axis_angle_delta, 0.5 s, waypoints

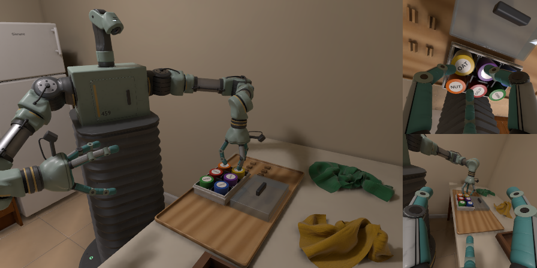R 472 -123 1066, -14 99 -7, 96 11 -27, 142, tips 0 -82 147, 71 41 147, -71 41 147. L 414 359 900, 3 -7 -100, 96 -28 5, 61, tips 0 38 147, 33 -19 147, -34 -20 147. Base. Camera 1115 -216 1384, -80 48 -37, 52 86 -1

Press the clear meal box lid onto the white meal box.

right position: 0.0 0.0 0.0
left position: 14.2 2.1 -1.2; rotation: -0.36 -0.30 -0.89 21.5; gripper: 6.1; thumb: 0.0 0.0 0.0; index: 0.0 0.0 0.0; middle: 0.0 0.0 0.0
base: 0.0 0.0 0.0
